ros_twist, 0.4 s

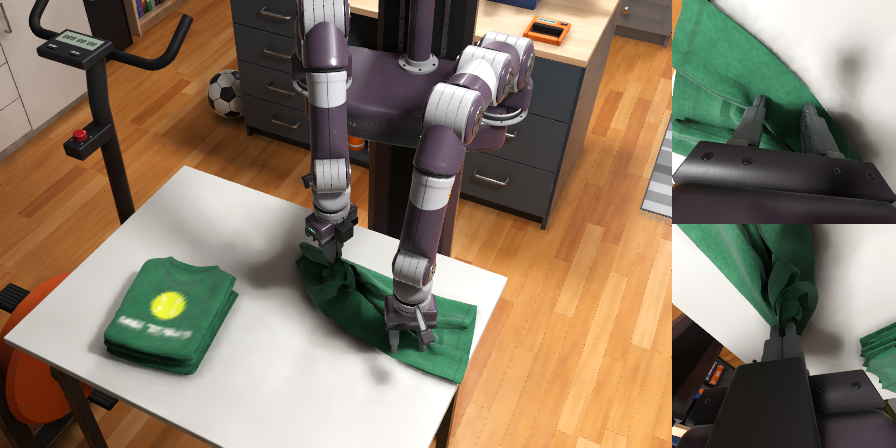R 394 -72 926, -9 -3 -100, 84 -54 -6, 6. L 494 109 817, 0 1 -100, 32 -95 0, 44. Base. Camera 1371 232 1984, -69 -21 -69, -28 96 -1

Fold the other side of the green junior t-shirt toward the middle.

right_twist: {linear: {x: 0.118, y: -0.066, z: 0.021}, angular: {x: 0.08, y: 0.03, z: 0.66}}
right_gripper: {position: 0.000}
left_twist: {linear: {x: 0.000, y: 0.000, z: 0.000}, angular: {x: 0.00, y: 0.00, z: 0.00}}
left_gripper: {position: 0.044}
cmd_vel: {linear: {x: 0.000, y: 0.000}, angular: {z: 0.000}}
